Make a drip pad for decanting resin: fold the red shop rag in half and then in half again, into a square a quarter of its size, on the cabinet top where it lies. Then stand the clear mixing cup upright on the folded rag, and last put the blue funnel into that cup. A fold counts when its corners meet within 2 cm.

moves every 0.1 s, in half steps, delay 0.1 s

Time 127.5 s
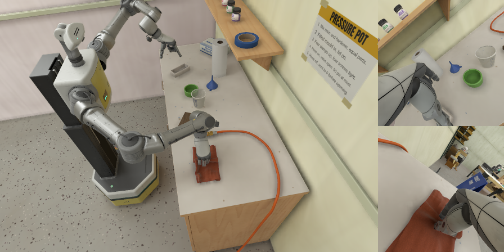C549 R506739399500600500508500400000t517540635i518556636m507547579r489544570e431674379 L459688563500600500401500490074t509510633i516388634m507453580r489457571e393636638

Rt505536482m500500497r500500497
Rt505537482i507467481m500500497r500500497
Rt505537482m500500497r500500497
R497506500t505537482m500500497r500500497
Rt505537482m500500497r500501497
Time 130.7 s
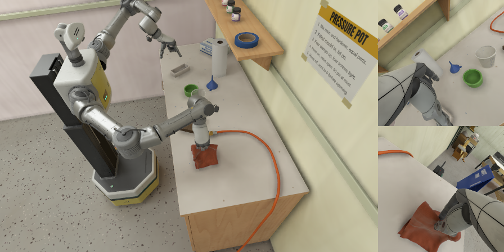C549 R505719411498598520508520402000t517540635i518555636m507549568r489546560e431664378 L459688563500600500401500490074t509510633i516388634m507453580r489457571e393636638

R490448555530500502500t505537483e502478507
R495456543524500502500t505537482e506490508
R495476527516500503500t505537482e505500507
R497488513t505537482e506504505
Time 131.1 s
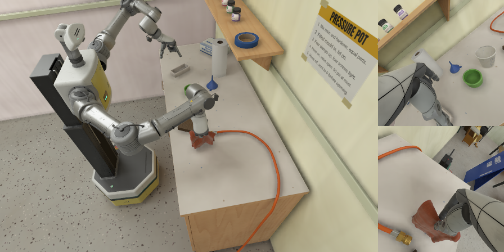C549 R503708423497592539508539408000t517540635i518555636m507549568r489546560e431660379 L459688563500600500401500490074t509510633i516388634m507453580r489457571e393636638

R497498503503500500500t505537482e503504503
Rt505537482
Rt505537482
Rt505537482
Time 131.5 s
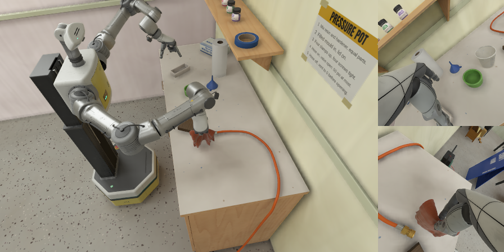C549 R503707425496591542508542410000t517540635i518555636m507549568r489546560e431660379 L459688563500600500401500490074t509510633i516388634m507453580r489457571e393636638

Rt505537482
R497498500t505537482
Rt505537482
Rt505537482
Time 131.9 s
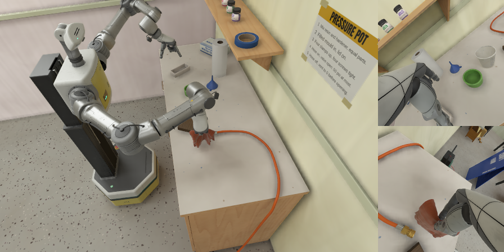C549 R503707425496591542508542410000t517540635i518555636m507549568r489546560e431660379 L459688563500600500401500490074t509510633i516388634m507453580r489457571e393636638

Rt505537482
Rt505537482
Rt505537482
Rt505537482
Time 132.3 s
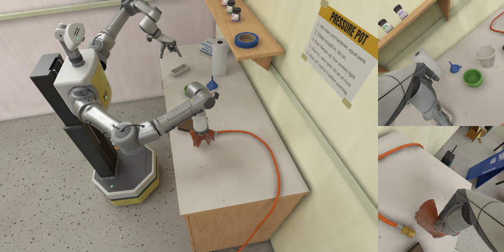C549 R503707425496591542508542410000t517540635i518555636m507549568r489546560e431660379 L459688563500600500401500490074t509510633i516388634m507453580r489457571e393636638

Rt505537482
Rt505537482
Rt505537482
Rt505537482
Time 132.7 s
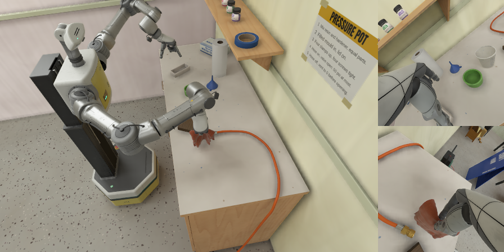C549 R503707425496591542508542410000t517540635i518555636m507549568r489546560e431660379 L459688563500600500401500490074t509510633i516388634m507453580r489457571e393636638

Rt505537482
Rt505537482
Rt505537482
Rt505537482
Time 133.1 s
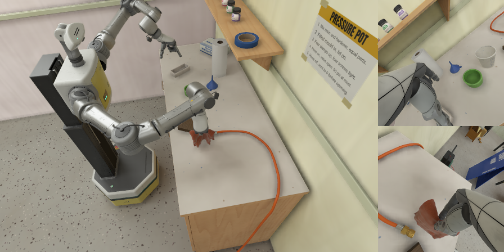C549 R503707425496591542508542410000t517540635i518555636m507549568r489546560e431660379 L459688563500600500401500490074t509510633i516388634m507453580r489457571e393636638

Rt505537482
Rt505537482
Rt505537482
Rt505537482
R497500500t505537482
R497512495t505537482
R499526486t505537482
R499536473t505537482
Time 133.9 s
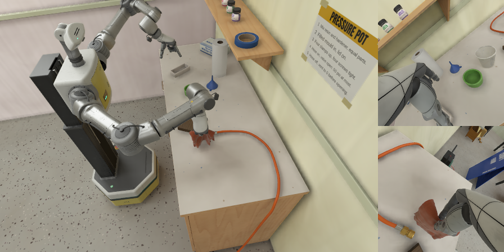C549 R503709424496591542508542410000t517540635i518555636m507549568r489546560e431660379 L459688563500600500401500490074t509510633i516388634m507453580r489457571e393636638

R500540463t505537482
R500532453t505537482
R502522444t505537482
R502516442t505537482
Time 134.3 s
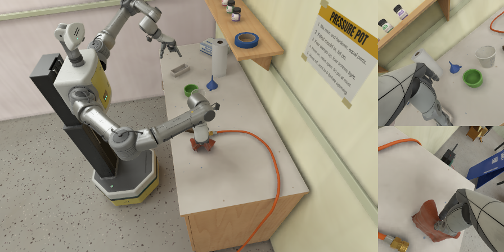C549 R504716416496591542508543410000t517540635i518555636m507549568r489546560e428663376 L459688563500600500401500490074t509510633i516388634m507453580r489457571e393636638

R504518443500500497500t505537482
R502524444t505537482
R502530444t505537482
R502536444t505537482
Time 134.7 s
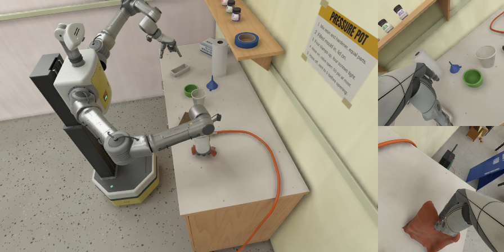C549 R505721404497591542508543410000t517540635i518555636m507549568r489546560e424665372 L459688563500600500401500490074t509510633i516388634m507453580r489457571e393636638

R501540446t505537482
R500540453t505537482
R501536459t505537482
R501534462t505537482
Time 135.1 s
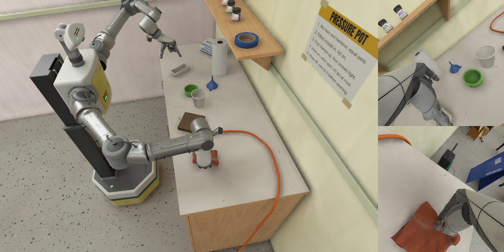C549 R506730393497590542508543410000t517540635i518555636m507549568r489546560e421668369 L459688563500600500401500490074t509510633i516388634m507453580r489457571e393636638

R501532464t505537482
R500530469t505537482
R501524474t505536483i507467482
R499512483t503527489i505477489m500499502r500499503
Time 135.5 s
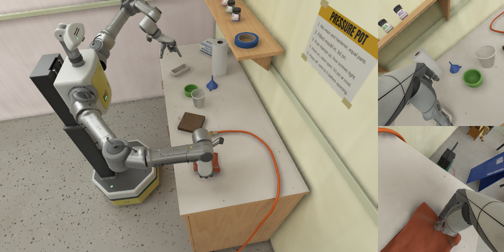C549 R506737385497590542508543410000t517540635i518555636m507549568r489546560e420671369 L459688563500600500401500490074t509510633i516388634m507453580r489457571e393636638

R498502490t501507496i501498497m500499506r500499506
R498496493t499493499i499512500m500499511r500497510
R498496496t499491499i498517500m500500510
R498496496t498489500i498515500m500500506r500499505
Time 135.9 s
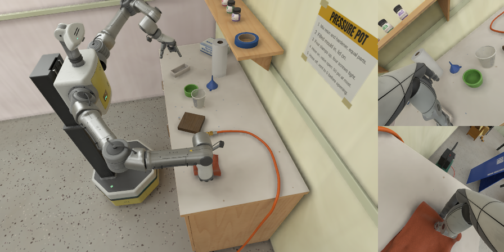C549 R507738383497591542508542410000t517538634i518561635m507547577r489544568e420672368 L459688563500600500401500490074t509510633i516388634m507453580r489457571e393636638

R498498496t499495500i499506500
R498498493
hold
R497498497i499502501
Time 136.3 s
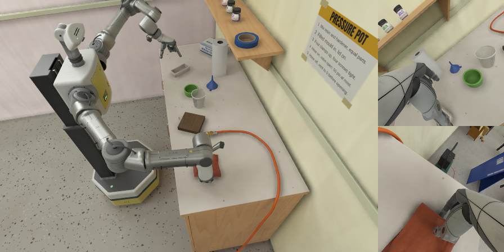C549 R507738381497591542508542410011t515531634i517569635m507547580r489544571e420672368 L459688563500600500401500490074t509510633i516388634m507453580r489457571e393636638

hold
Ri499503501
Ri499503501
R497496500t500498500i499506501
R498478496t499494500i499511501
R499458492t498491500i499516500
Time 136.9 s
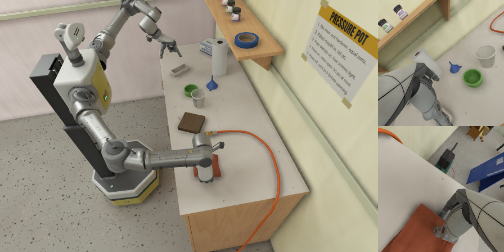C549 R507738381497591542508542410013t515530634i516571636m507547580r489544571e420671368 L459688563500600500401500490074t509510633i516388634m507453580r489457571e393636638

R501442493498494499500t498490500
R500440500497486497500t499492500i501506499
R500456513495476496500i501501500
R501480524494466492500
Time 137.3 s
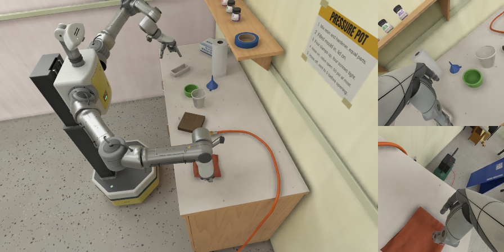C549 R507727380495591541515541410031t513519634i516585635m507547580r489544571e419667368 L459688563500600500401500490074t509510633i516388634m507453580r489457571e393636638

R501494530494462492500i500499500
R500498531494462492500
R500498531494462492500
R500498531492462491500
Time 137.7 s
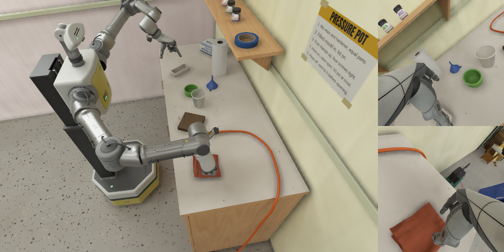C549 R507726385490593534541535416032t513518634i516584635m507547580r489544571e417666366 L459688563500600500401500490074t509510633i516388634m507453580r489457571e393636638

R500496531494462492500
R498498533494462492500
R497498531494462492500
R498498530494462492500
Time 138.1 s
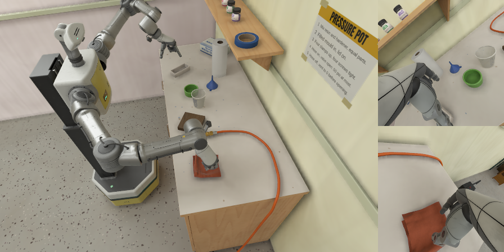C549 R508726392487596526565528429032t513518634i516584635m507547580r489544571e416665365 L459688563500600500401500490074t509510633i516388634m507453580r489457571e393636638

R498496530494462492500
R500496531494462492500
R498496533494462492500
R498498533494462492500
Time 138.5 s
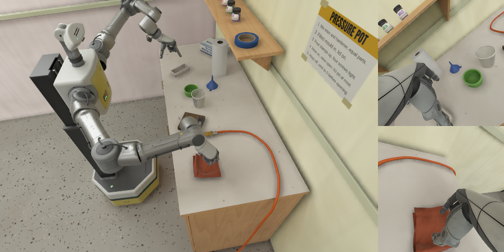C549 R508726397486598517583521449032t513518634i516584635m507547580r489544571e414665364 L459688563500600500401500490074t509510633i516388634m507453580r489457571e393636638

R498498530495462490500
R498498530495462490500
R497498531494462492500
R498498533494462492500
